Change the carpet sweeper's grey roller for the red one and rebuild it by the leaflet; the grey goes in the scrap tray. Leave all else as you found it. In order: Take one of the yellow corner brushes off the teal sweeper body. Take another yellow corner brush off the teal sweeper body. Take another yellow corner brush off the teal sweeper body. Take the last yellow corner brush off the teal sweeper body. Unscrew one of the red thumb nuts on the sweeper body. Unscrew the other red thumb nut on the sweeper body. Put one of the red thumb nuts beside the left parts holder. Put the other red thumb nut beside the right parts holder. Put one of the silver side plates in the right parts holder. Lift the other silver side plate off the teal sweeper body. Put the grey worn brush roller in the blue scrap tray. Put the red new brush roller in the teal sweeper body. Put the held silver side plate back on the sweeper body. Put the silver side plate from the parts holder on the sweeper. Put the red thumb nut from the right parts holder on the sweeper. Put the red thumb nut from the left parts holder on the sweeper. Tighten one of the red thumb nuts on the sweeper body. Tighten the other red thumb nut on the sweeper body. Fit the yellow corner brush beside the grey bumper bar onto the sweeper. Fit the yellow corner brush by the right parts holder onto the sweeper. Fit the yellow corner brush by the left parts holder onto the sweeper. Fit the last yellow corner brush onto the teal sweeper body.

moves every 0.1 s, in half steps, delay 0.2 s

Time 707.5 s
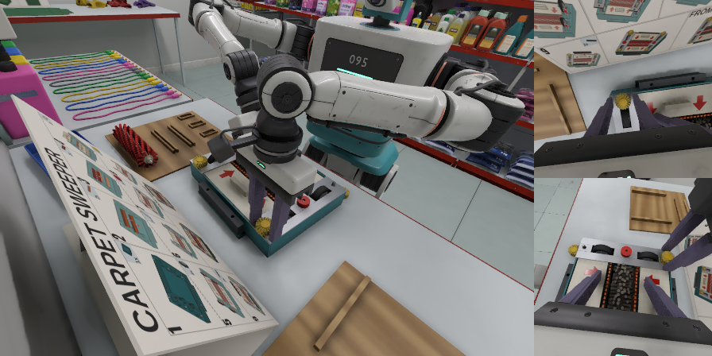C540 R515592355538581455424500435100e458524452 L506592325500600500435500576046e580534335

L499502499501500499462
hold
hold
hold
hold
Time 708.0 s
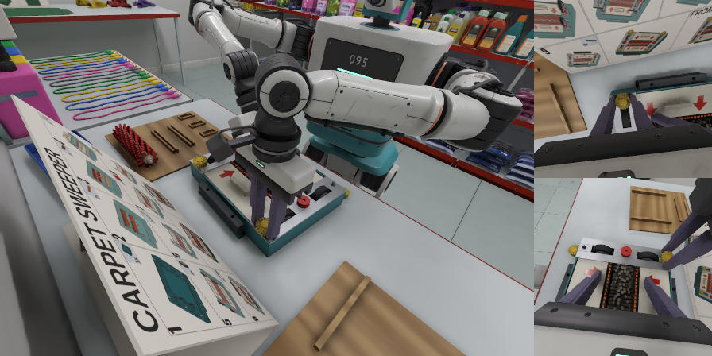C540 R515592355538581455424500435100e458524452 L506592325500600500434501575034e579534336

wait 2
L499494499
L499486499
L499476499
L500466497
L507472490
R499528501504498504500 L517468480
R499512504508486509500 L539478460
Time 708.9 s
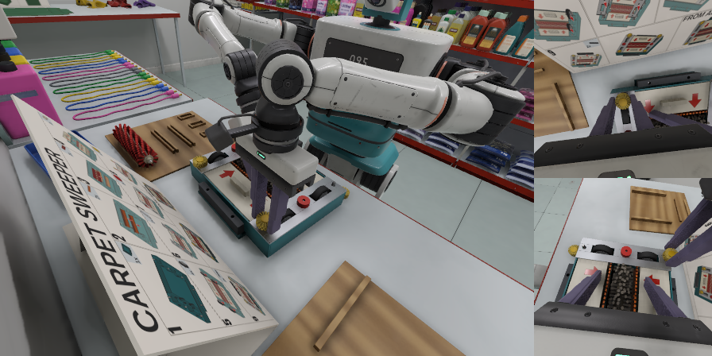C540 R515592355538581455424500435100e458524452 L506588325500600500435500576034e579532336

R500494508511472511500 L559496440
R501476510510464513500 L568516435
R503458514507460513500 L560534444
R497464537510456516500 L539562465
R492478561511448520460 L516584485
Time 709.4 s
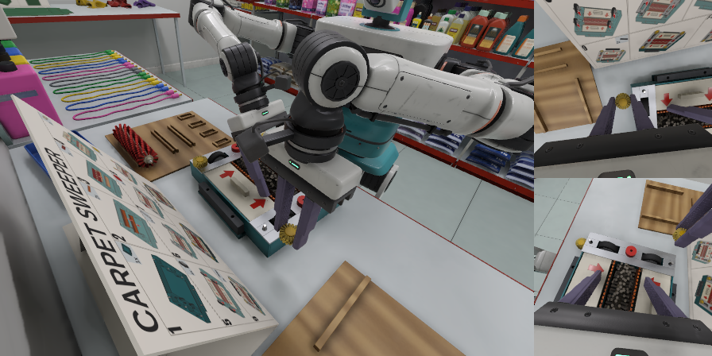C540 R515590356540585467436500423100e460524448 L518584313500600500434500576034e589530330

R487488587510436524460e504476507 L503578497
R486494606508426528460e501474516 L500558500
R481496613505420531500e498476524 L500538500
R478496610501418533500e495478532 L500524500500500503512
R477496606495420532500e491480545 L500510500
